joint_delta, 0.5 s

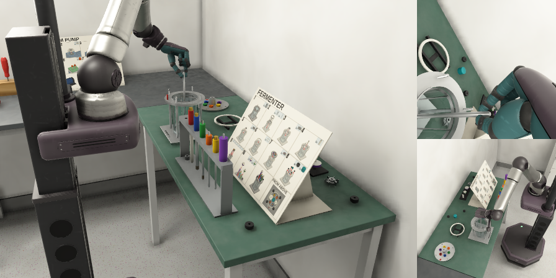R joints -53 44 22 87 -70 75 88, 395 410 259, 16 -45 -88, 98 16 10, 0, tips 15 36 124, 16 53 126, 6 45 62, -10 43 56, -22 41 51. Torso joints 801. Base. Camera 33 -1090 711, 27 86 -43, 96 -30 0

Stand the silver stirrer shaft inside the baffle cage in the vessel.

R498509497502495493511501t501514495i503484494m500499500r500500500l501500501 B500500500
